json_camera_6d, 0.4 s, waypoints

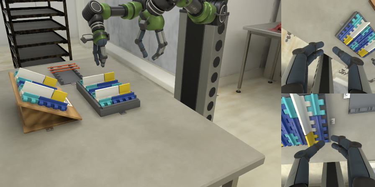R -185 -145 1183, 0 91 42, -50 -36 79, 15, tips 0 -17 146, 12 15 147, -12 16 146. L 35 -140 890, -1 90 43, -88 -21 42, 22, tips 0 20 145, 12 -19 147, -12 -19 147. Base. Camera 482, 1 -91 -42
{"right": {"position": [-0.185, -0.145, 1.183], "rotation": [-0.866, 0.207, -0.455, -0.500, -0.361, 0.787], "gripper": 0.015, "thumb": [0.000, -0.017, 0.146], "index": [0.012, 0.015, 0.147], "middle": [-0.012, 0.016, 0.146]}, "left": {"position": [0.035, -0.140, 0.890], "rotation": [-0.467, 0.375, -0.801, -0.884, -0.206, 0.419], "gripper": 0.022, "thumb": [0.000, 0.020, 0.145], "index": [0.012, -0.019, 0.147], "middle": [-0.012, -0.019, 0.147]}, "base": [0.000, 0.000, 0.000]}

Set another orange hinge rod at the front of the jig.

{"right": {"position": [-0.321, -0.188, 1.277], "rotation": [-0.866, 0.206, -0.456, -0.500, -0.369, 0.783], "gripper": 0.016, "thumb": [0.000, -0.017, 0.146], "index": [0.012, 0.016, 0.147], "middle": [-0.012, 0.016, 0.147]}, "left": {"position": [0.035, -0.140, 0.890], "rotation": [-0.467, 0.375, -0.801, -0.884, -0.205, 0.419], "gripper": 0.022, "thumb": [0.000, 0.020, 0.145], "index": [0.012, -0.019, 0.147], "middle": [-0.012, -0.019, 0.147]}, "base": [0.000, 0.000, 0.000]}
